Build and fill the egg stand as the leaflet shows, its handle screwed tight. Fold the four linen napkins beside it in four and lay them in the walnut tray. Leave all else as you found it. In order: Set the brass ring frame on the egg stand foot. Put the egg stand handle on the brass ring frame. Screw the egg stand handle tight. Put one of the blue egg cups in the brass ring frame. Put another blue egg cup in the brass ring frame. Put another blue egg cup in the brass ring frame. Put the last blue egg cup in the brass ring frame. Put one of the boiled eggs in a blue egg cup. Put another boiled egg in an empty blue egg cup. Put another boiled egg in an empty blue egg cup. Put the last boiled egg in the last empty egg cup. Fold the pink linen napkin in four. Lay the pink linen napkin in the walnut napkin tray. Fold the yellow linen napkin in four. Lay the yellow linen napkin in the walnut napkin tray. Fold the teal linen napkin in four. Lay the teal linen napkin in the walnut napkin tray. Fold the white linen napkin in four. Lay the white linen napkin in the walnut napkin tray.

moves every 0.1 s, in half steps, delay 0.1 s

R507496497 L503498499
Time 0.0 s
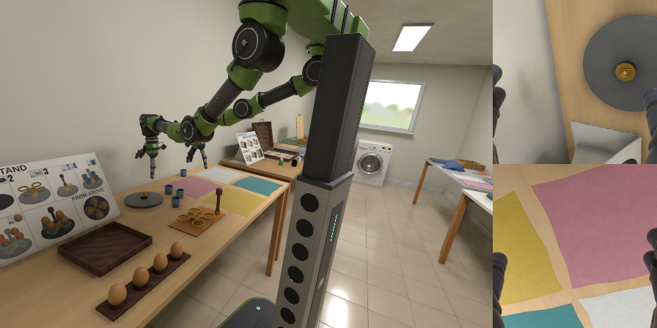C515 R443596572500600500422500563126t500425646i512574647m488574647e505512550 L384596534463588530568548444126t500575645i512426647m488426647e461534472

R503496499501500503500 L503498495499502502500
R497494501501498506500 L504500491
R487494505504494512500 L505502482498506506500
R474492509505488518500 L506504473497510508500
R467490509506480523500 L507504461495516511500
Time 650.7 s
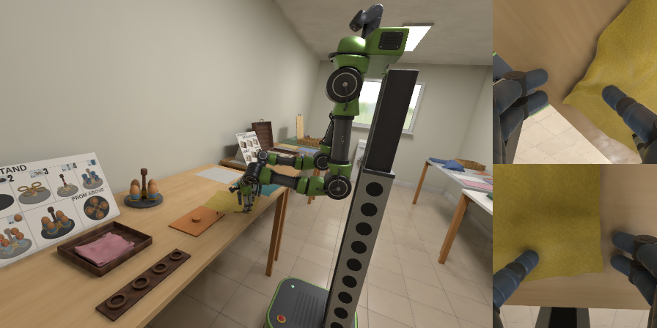C515 R533638571500600500532500595067t500457645i512542647m488541647e623573573 L514630515503598517453486587050t500535645i512467646m488467646e604573467

Rm500500499 L493494500506480499500
Ri500501500m500500499 L496496499503488499500
hold
hold
L502498501
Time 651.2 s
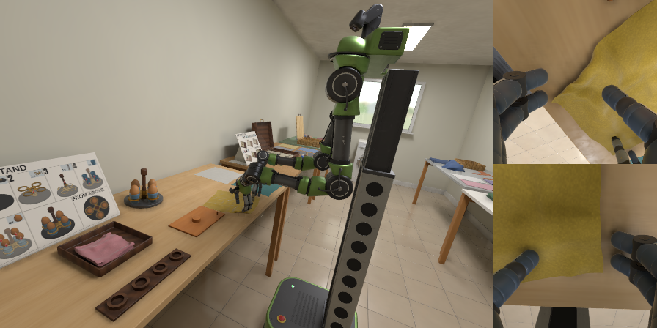C515 R533638571500600499532500595067t500457645i512541646m488541646e623573573 L512629515502598521441484579050t500535645i512467646m488467646e605573467

R503502499500500500500
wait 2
R503498499i500502500 L500500500
R502494501 L499500502500498500500
R502490501 L498498503497496501500
R500486500 L498498503
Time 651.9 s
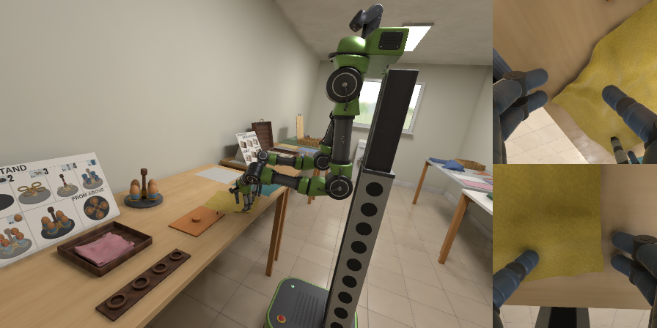C515 R533638571501600500532500595068t500457645i512542646m488542646e623573573 L512629515502598521441484579050t500535645i512467646m488467646e604573467

R497478501i500499500 L494498506497494501500
R496474502500502500500t500501500m500499500 L491498506497494501500
R493474503500512500500 L487498508496492499500
R493482503500524500500 L487498508496492499500
R491486503500534500500t500504500i500497500m500497500 L486500510494490498500
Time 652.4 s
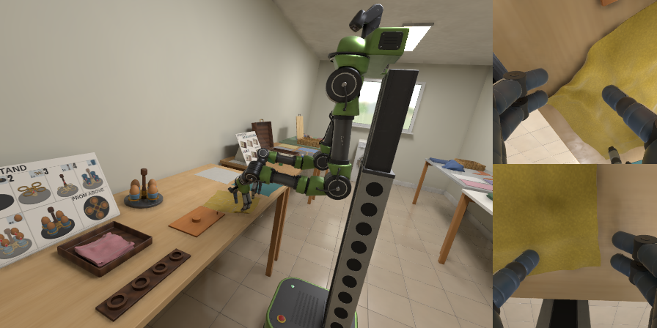C515 R532634571501600499533500594067t500457645i512542646m488541646e623573573 L510629516501598519438486577050t500535645i512467646m488467646e603573467

R491490503500538500500t500502500m500498500 L484498509493488500500
R488490504500540500500t500505500i500496500m500496500 L483498510493488500500
R485492504499540502500t500501500i500498500m500499500 L482498512493488500500
R482492505499540502500t500504500i500497500m500497500 L482498512493488500500
R479492505502540501500t500501500i500499500m500499500 L481498514493486500500
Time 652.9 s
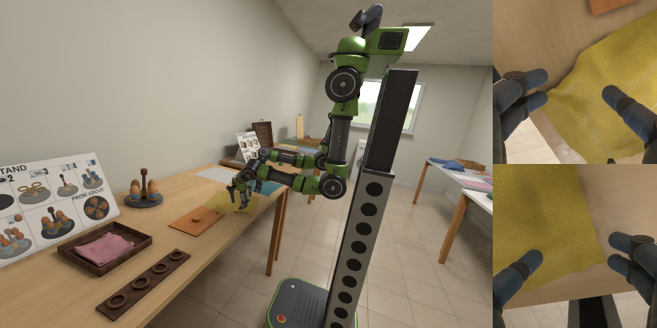C515 R529632572501600499557500582060t500461645i512539646m488538646e624573573 L506629518500599514432490572050t500535645i512467646m488467646e599574467

R475492505502538501500t500500501 L482498512493486500500
R472490505502538501500t500501500 L482498512493488500500
R472492505500538500500t500500501i500499500 L482498512493488500500
R469492506500540500500t500500499i500500501 L482498512493488500500
R467492506500540500500t500504499i500497500m500497500 L482498512493486500500
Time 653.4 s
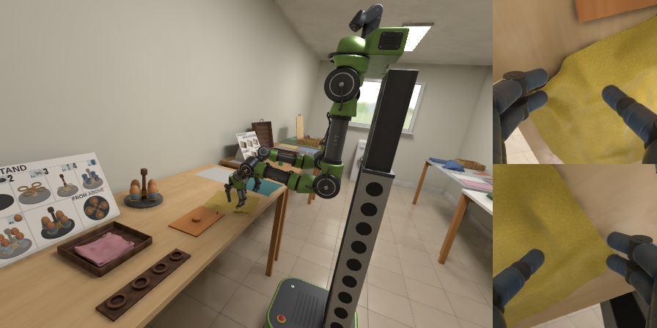C515 R524630573500600499578500563058t500463646i512538646m488537646e623573573 L502628521500600508425494566050t500535645i512467646m488467646e594574469

R464492507502540501500t500502499 L482496512493488500500
R463492509502540501500t500504499i500496499m500497500 L485498512494488498500
R463494509501538503500t500500501i500498500 L486498510496490499500
R460494509499538502500t500503500i500498500m500498500 L486498507496492499500
R457494510500538500500t500500501i500500501m500500501 L488500504496494499500
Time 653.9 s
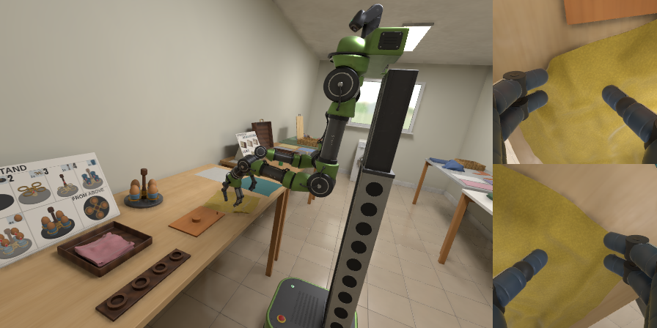C515 R516629575500600500593500537051t500466645i512534646m488535646e618572573 L498628524500600504419498559050t500535645i512467646m488467646e589574471

R460494509500536500500t500504500i500497500m500497500
R464496507502532501500t500499500i500499500m500499500 L496498499
R475498505502524501500t500499500 L498498499
R483498503502516501500 L498498499
hold
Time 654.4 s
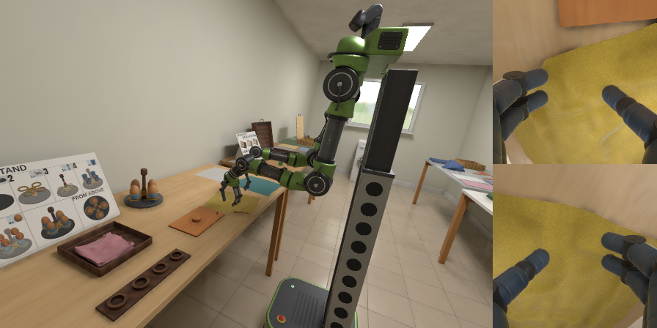C515 R508628577500600499599500513049t500467645i512533647m488533646e612571573 L496628524500600502418499557050t500535645i512467646m488467646e587574472

hold
hold
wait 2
R502502501 L502502501
R503506499 L504508505499502502500
R503516499500498500500 L504516508499506502500
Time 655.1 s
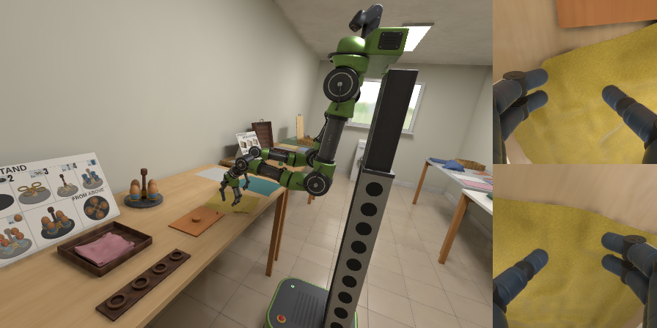C515 R507629577500600500600500510049t500466645i512533647m488533646e611570573 L496628524500600502418499557050t500535645i512467646m488467646e587574472

R503522499 L506524509500510500500
R503528499 L504528508500514500500
R503530499500498500500 L504530508500514500500
R503524499 L504524508500512500500
R501518498 L504518505500508500500
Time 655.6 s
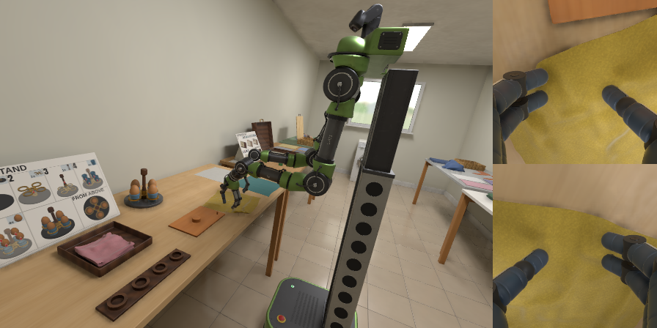C515 R507633577500600500599500511049t500466645i512533647m488533646e610570573 L497633526500600501422499563050t500535645i512467646m488467646e586574473

R501512498 L502512504
R503512499 L502512501
R503512499 L502512501
R503510499 L503510499
R503508499 L503508499
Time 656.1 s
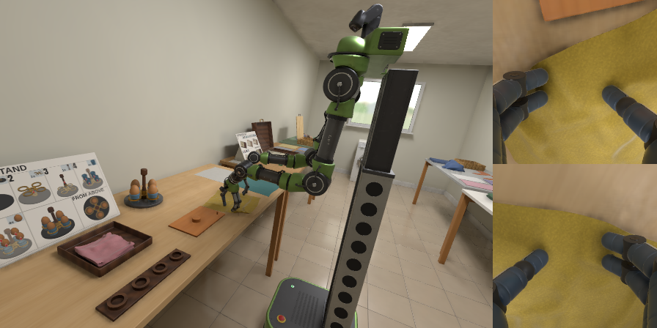C515 R507637577500600500599500511049t500466645i512533647m488533646e610570573 L497637527500600501424500565050t500535645i512467646m488467646e586574473

R503506499 L501506498
R503504499
R500504500 L500504500
Ri500501500 Li500500501
Lm500500501
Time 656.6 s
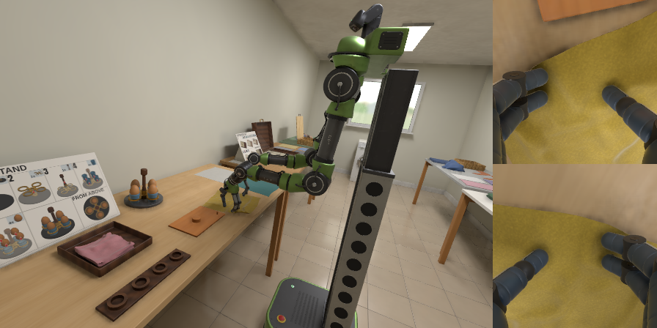C515 R507638577500600500599500511049t500466645i512532646m488533646e610570573 L497638527500600501424499565050t500535645i512467646m488467646e585574473

L503504499i500500501
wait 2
Rt500505500i500496500m500495500 Lt500496500i500505500m500505500
R503504499
Rt500505500 Lt500496500i500505500m500505500
Rt500505500i500496500m500495500 Lt500496500i500505500m500505500
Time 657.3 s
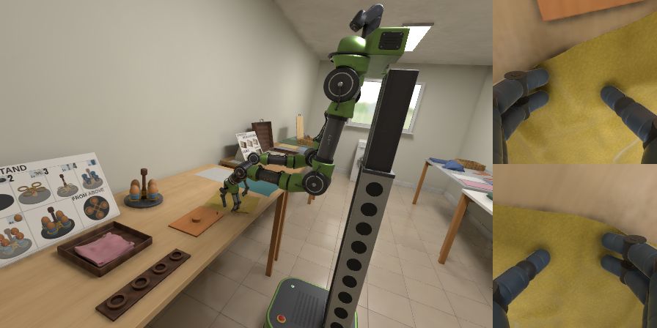C515 R507638577500600500599500511045t500469645i512532646m488531646e609570573 L497638527500600501424500565046t500532645i512469646m488469647e585574473

Rt500505500i500496500 Lt500496500i500505500m500505500
Rt500505500m500496500 Lt500496500m500505500
Rt500505500i500496500m500496500 Lt500496500i500505500m500505500
Rt500505500i500496500m500496500 Lt500496500m500505500
Rt500505500m500496500 Lt500496500i500504500m500505500
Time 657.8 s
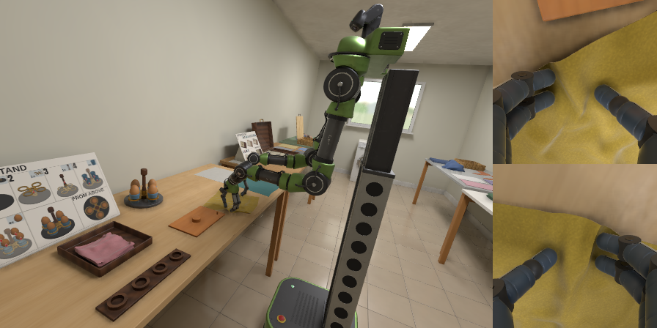C515 R506638577500600500599500511034t500475645i512528646m488526646e609570573 L497638527500600501424500565035t500527645i512474646m488474646e585574473

Rt500505500i500496500m500496500 Lt500496500i500504500m500505500
Rt500505500i500496501m500496501 Lt500496500i500504500m500504500
Rt500505500m500496501 Lt500496500i500504500m500504500
Rt500505500i500496500m500496500 Lt500496500m500504500
Rt500505500i500495500m500495500 Lt500496501i500503501m500504501
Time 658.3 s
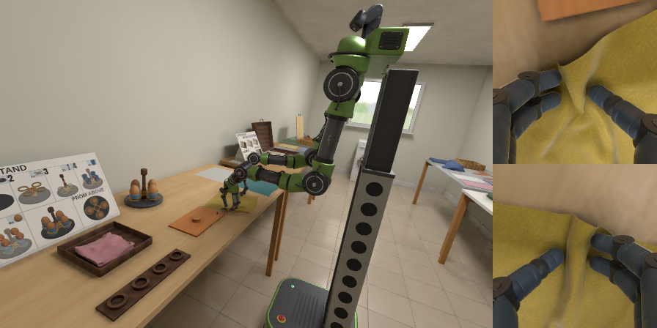C515 R507638577500600500599500511023t500482646i512523646m488521647e609570573 L497638527500600501424499565024t500521645i512480646m488481646e585574473

Rt500505500i500495500m500495500 Lt500496501i500503501m500504501
Rt500505500i500496500m500495500 L503504499500502500500t500496500i500504500m500504500
Rt500505500i500496500m500495500 Lt500494500i500505500m500505500
Rt500505500i500496500m500495500 Lt500494500i500505500m500505500
Rt500505500i500496500m500495500 Lt500495500i500504500m500505500
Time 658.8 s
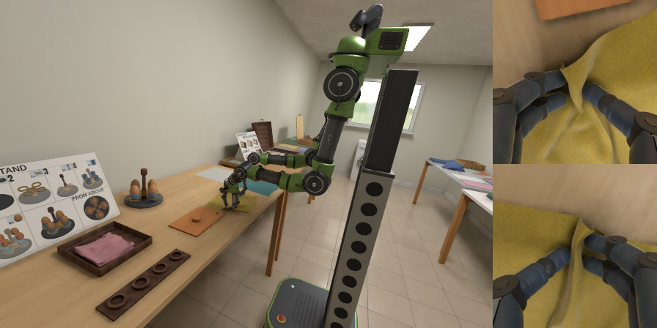C515 R506638577500600500599500511010t500488646i512517646m488514647e609570573 L497638527500600501425499566013t500516646i512485646m488486647e585574473

Rt500505500i500496500m500495500 Lt500494500i500504500m500505500
Rt500506500i500496500m500495500 Lt500494500i500504500m500505500
Rt500506500i500496500m500495500 Lt500499500i500504501m500505500
Rt500506499i500496500m500495500 Li500505500m500506500
Rt500503499i500496500m500494499 Li500505500m500506500
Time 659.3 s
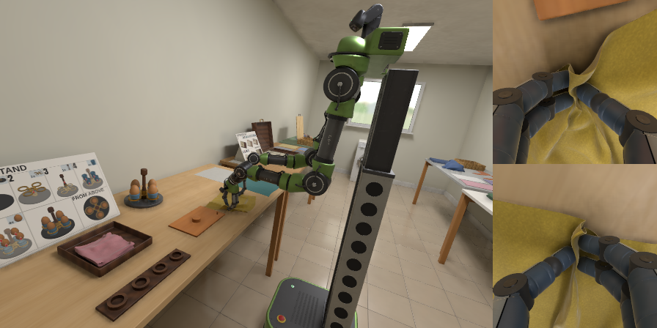C515 R506638577499600500599501511000t500493646i512511646m488508647e609570573 L496638527499600502425498566001t500510646i512490647m488493647e585574473

Rt500502499i500495500m500493499 Li500505500m500506500
Ri500495500m500498499 Li500505500
Ri500494500 Li500505500
Ri500494499 Lt500490496i500506497m500507496
Ri500493499 Lt500481490i500512493m500514492
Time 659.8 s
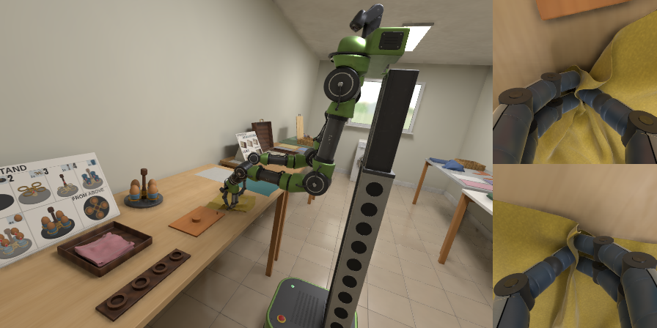C515 R506638577500600499599501511000t500493647i512507647m488507647e609570573 L497638527500600502425499566000t500512646i512497647m488498647e586574473

Rt500507497i500495498m500495498 Lt500474486i500517490m500520489
Rt500516491i500488494m500488494
Rt500524486i500482490m500481491
Rt500526484i500480489m500481490
R504506501
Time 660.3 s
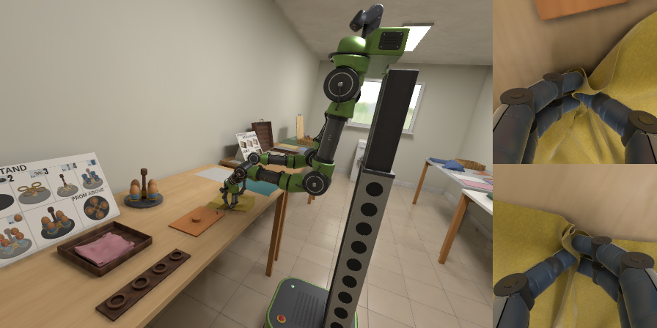C515 R506638577500600500599500511000t500494646i512506647m488505646e609570573 L497638527500600501425499566000t500510645i512499645m488499646e585574473

Rt500525485 L503504499
hold
hold
L503504499
R504506498
hold
L502504501
hold
L503504502
hold
R504506498
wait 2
R504506498 L504504501
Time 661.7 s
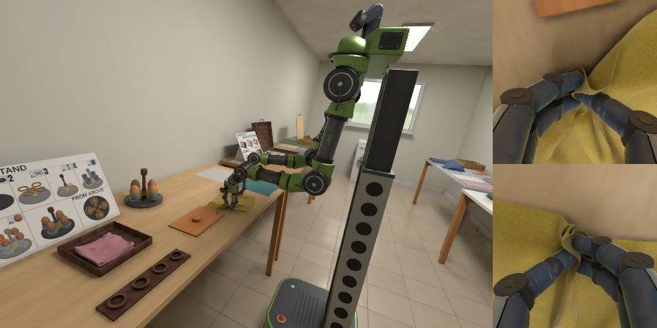C515 R506638576500600500599500511000t500494646i512506647m488504646e609570573 L497638527500600501425499566000t500510645i512499645m488499646e585574473

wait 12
R504502498 L503502499
R504500498 L503498499
R504494498500498500500 L503492499
R503486499 L501482498
R503476499500498500500 L501472498
R503468502500498500500 L501464496
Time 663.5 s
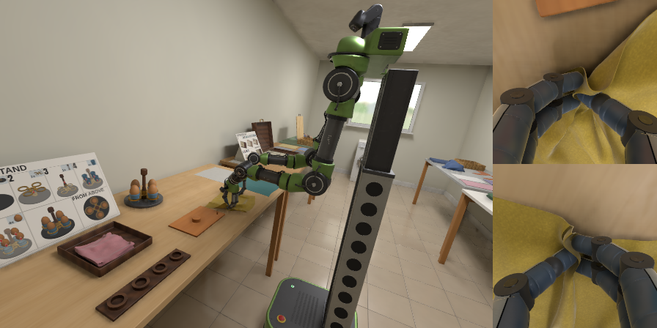C515 R506637576500600500599500512000t500494646i512506647m488504646e610570573 L497637527500600501425499566000t500510645i512499645m488499647e586574473

R502460501 L502458497500502500500
R501458503500496500500 L499454497
R501454503 L501454498
R499454504 L498452499498502499500
R499454504500498500500 L499452502498504499500
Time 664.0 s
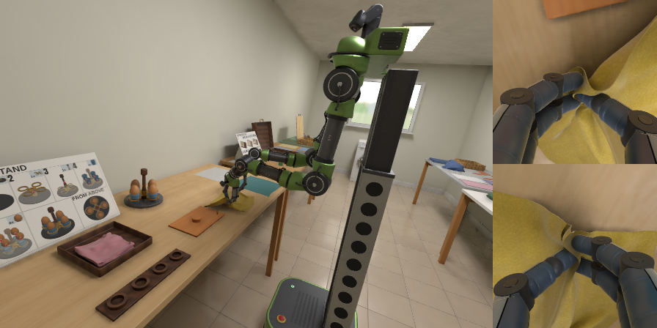C515 R506630576500600500599500514000t500494646i512506647m488504646e610570573 L497629527500600501426499567000t500510645i512499645m488499647e586574473

R499456504500496500500 L496452502500506500500
R500456507 L494454506500506500500
R499456509 L493454507500506500500
R498454511500498500500 L491456510500506500500
R498456511 L489456509500508500500
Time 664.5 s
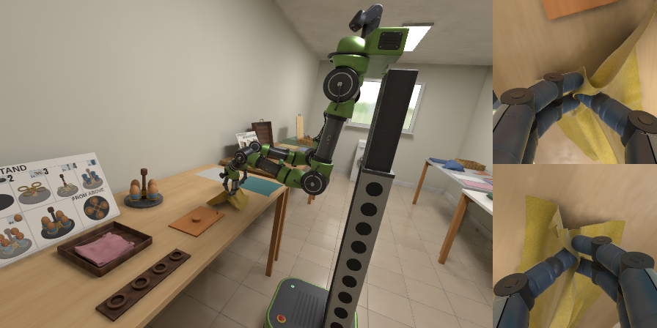C515 R506620578500600500599500516000t500494646i512506647m488504646e610570573 L495619528500600501428499569000t500510645i512499645m488499647e584574474

R499456509501496498500 L487456513500508500500
R501456510 L487456513500508500500
R502456511 L487458515500510500500
R503456514498500499500 L486458517500512500500
R506458516498502499500 L484462520500514500500
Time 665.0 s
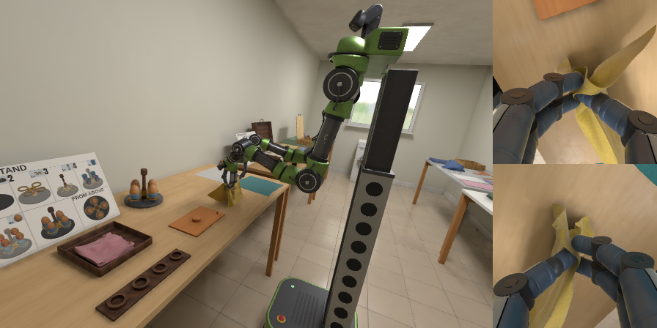C515 R505611580500600500598500518000t500494646i512506647m488504646e608570574 L492610530500600501432499573000t500510645i512499645m488499647e579573477

R509460518500504500500 L484462523500516500500
R512464518500506500500 L486468524500516500500
R512468518500506500500 L488470525500516500500
R510474517 L490476522500514500500
R512480515500504500500 L491480520500512500500
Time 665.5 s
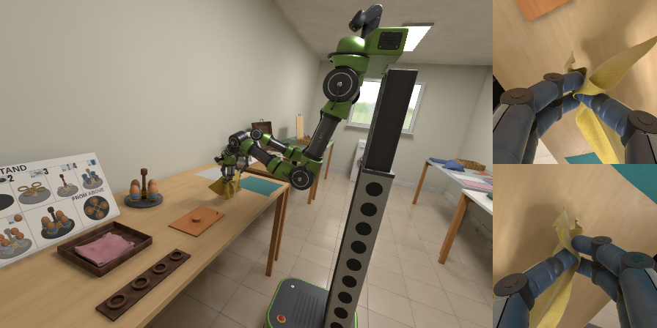C515 R507603583500600499599500515000t500494646i512506647m488504646e607569575 L489603535500600501441500581000t500510645i512499645m488499647e572572481

R509486511 L495488514500508500500
R507490507 L496492509
L499496504500502500500
hold
hold
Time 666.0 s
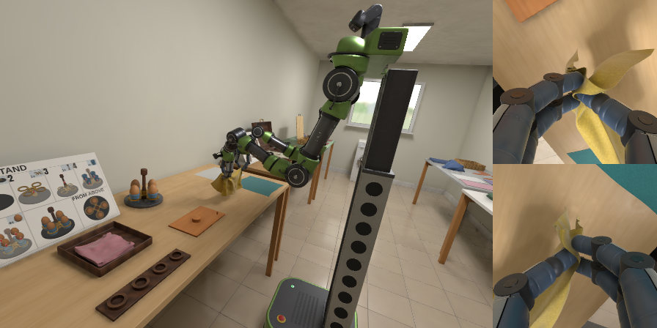C515 R508600586500600499599500513000t500494646i512506647m488504646e607569576 L487600538500600501445500584000t500510645i512499645m488499647e569571483

hold
hold
hold
hold
hold
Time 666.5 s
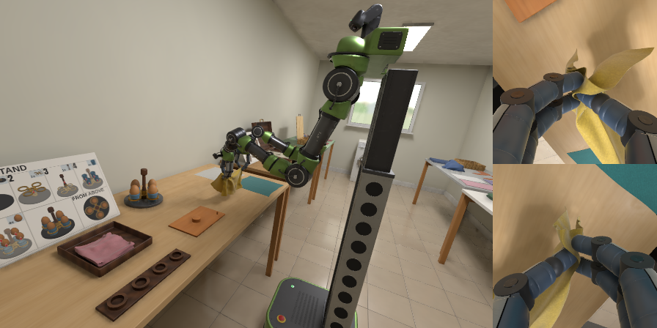C515 R508600586500600499599500513000t500494646i512506647m488504646e607569576 L487600538500600501446500584000t500510645i512499645m488499647e569571483

hold
hold
hold
R503500499 L504500498
R504504498502500501500 L504502498
R507508497501498503500 L505506496501502503500
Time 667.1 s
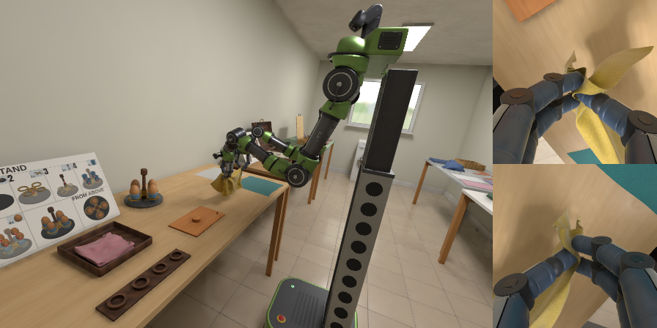C515 R508600586500600499599500513000t500494646i512506647m488504646e607569576 L488600538500600501446500584000t500510645i512499645m488499647e569571483

R508512496502498504500 L506512494502502504500
R511518495502496504500 L509518494503502507500
R513522495503496507500 L513522492503502507500
R517528492503494507500 L517526490503502507500
R518530491503494509500 L519530489503502509500
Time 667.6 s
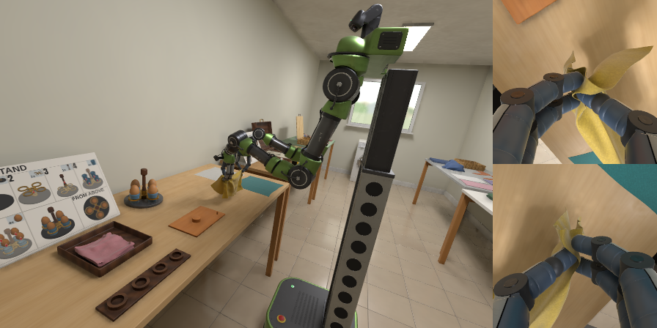C515 R509603585498600501599502515000t500494646i512506647m488504646e611570575 L489603538498600502447497585000t500510645i512499645m488499647e572572481

R522530488505492511500 L521530487505504511500
R525528488507492512500 L523530487504504512500
R528528487507492512500 L524528485504504512500
R528526487507492512500 L526528486504504512500
R528528487505492511500 L527528485505504511500
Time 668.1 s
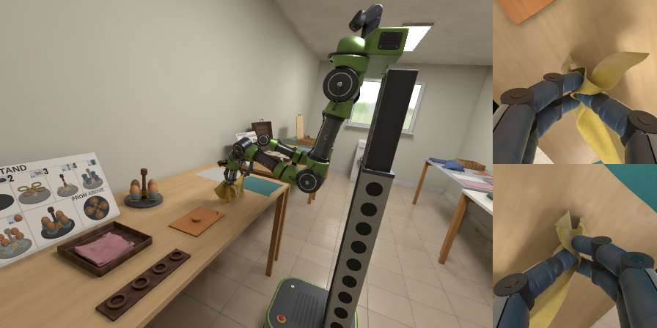C515 R513610583491599504598508521000t500494646i512505647m488504646e620573573 L492610535491599505449491586000t500510645i512499645m488499647e581573476

R528526487505492511500 L529528486505504511500
R529526486505492511500 L527526485505504511500
R529526486505494511500 L529526486504504512500
R529526486506494509500 L527526485504504512500
R528526487506494509500 L529526486504504512500
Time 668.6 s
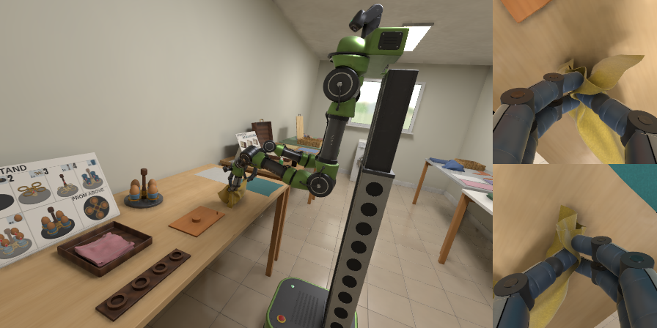C515 R519615580483598508595515527000t500494646i512505647m488504646e631574572 L498615532483598509453484587000t500510645i512499645m488499647e591574470

R528526487507494512500 L526526486505504511500
R528528487507494512500 L526526486504504512500
R528528487507496512500 L526528486504504512500
R528526487506496509500 L529528486502504511500
R528526487506496509500 L529526486503502509500
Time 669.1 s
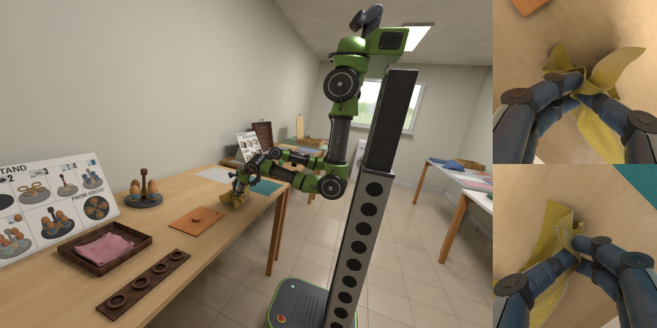C515 R524621577475596511593520531000t500494645i512505647m488504646e640574571 L503621529475596513457477587000t500510645i512499645m488499647e600573465

R531526487505494511500 L529526486503502509500
R531526487507494512500 L529526486504504512500
R531524487507494512500 L529524486504504512500
R532524485506494509500 L531522487504504512500
R532522485506496509500 L532522485504504512500
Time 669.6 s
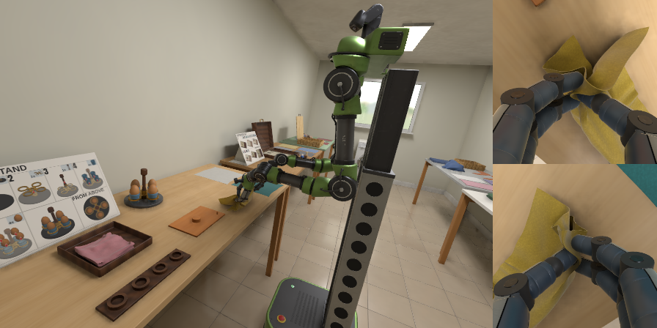C515 R530627574468594515590525536000t500494645i512505647m488504646e650573571 L509627527468593516461472588000t500510645i512499645m488499647e608572461

R533522486506496509500 L532522485504504512500
R533520486505496511500 L533522484503502509500
R533520486506496509500 L533520484503502509500
R534520485506496509500 L533518484503502509500
R532516485506496509500 L532518485502502511500
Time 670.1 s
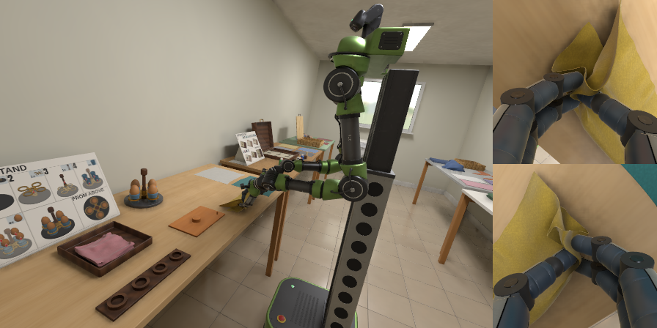C515 R536632571461590518587530540000t500494645i512505647m488504646e658571572 L515632524462590519466467588000t500510645i512499645m488499647e616569456

R531514487504496508500i500481490 L528516487503502509500
R524510490504496508500 L524512490502502508500
R520510492 L519510489501502506500
R513506495502498504500 L513506492
R511504495 L509504494501500503500
